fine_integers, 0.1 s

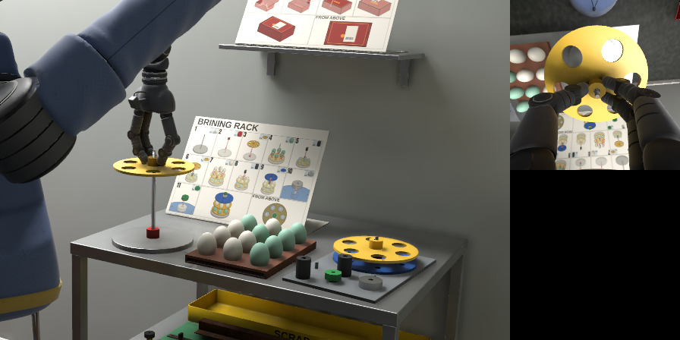R 545 226 1018, 5 5 -100, -34 94 3, 20, tips 0 -21 176, 15 21 178, -15 21 178. Base. Camera -305 -1405 1358, 56 80 -20, 82 -57 4
54520,22558,101769,-5256,30382,638,1978,0,-2132,17635,1517,2056,17780,-1517,2137,17819,0,0,0

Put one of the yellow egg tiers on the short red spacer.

54304,22358,99515,-4891,28988,1797,478,0,-1520,17424,1517,1621,17652,-1517,1517,17598,0,-1,2
